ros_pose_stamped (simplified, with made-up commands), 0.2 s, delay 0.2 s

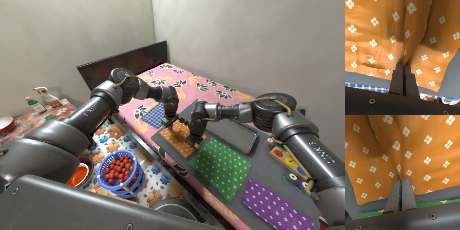R 494 -29 753, 0 1 -100, 84 -54 0, 2. L 591 133 753, 0 0 -100, -85 53 0, 2. Base. Head 12 47. Camera 126 17 1398, 67 14 -73, 21 -98 0
right_pose: {position: {x: 0.4942, y: -0.0294, z: 0.7533}, orientation: {x: -0.877, y: -0.480, z: -0.002, w: 0.002}}
right_gripper: {position: 0.0022}
left_pose: {position: {x: 0.5910, y: 0.1329, z: 0.7533}, orientation: {x: 0.484, y: -0.875, z: -0.002, w: 0.001}}
left_gripper: {position: 0.0019}
base: {forward: 0.0000, left: 0.0000, turn_left: 0.000}
head: {pan: 0.214, tilt: 0.818}

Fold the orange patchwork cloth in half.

right_pose: {position: {x: 0.4985, y: -0.0323, z: 0.7616}, orientation: {x: -0.876, y: -0.483, z: -0.004, w: -0.007}}
right_gripper: {position: 0.0000}
left_pose: {position: {x: 0.5966, y: 0.1303, z: 0.7611}, orientation: {x: 0.484, y: -0.875, z: 0.010, w: -0.006}}
left_gripper: {position: 0.0000}
